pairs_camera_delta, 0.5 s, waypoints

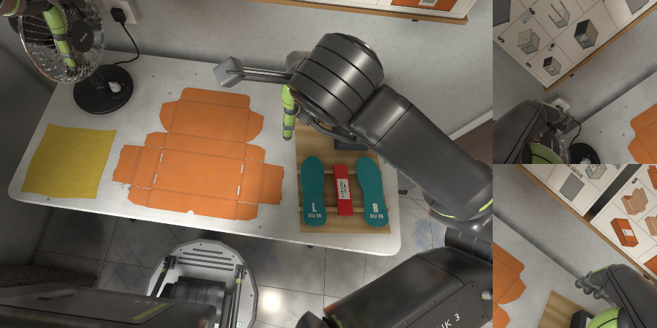R 76 -106 462, -1 35 94, 13 -93 35, 96, tips 15 -12 123, 21 106 124, 4 106 125, -13 107 122, -28 104 102. L -310 -238 502, -1 35 94, -12 93 -35, 96, tips 15 12 123, 21 -106 124, 4 -106 125, -13 -107 122, -28 -104 102. Base. Camera 809, 1 -35 -94

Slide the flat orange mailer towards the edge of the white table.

R: position x=+4 y=+1 z=+0 rotation rx=+0.0 ry=-0.2 rz=+0.0 | L: position x=+4 y=+1 z=-1 rotation rx=+0.1 ry=-0.2 rz=+0.1 | base forward=+1 left=+18 turn_left=-0.7
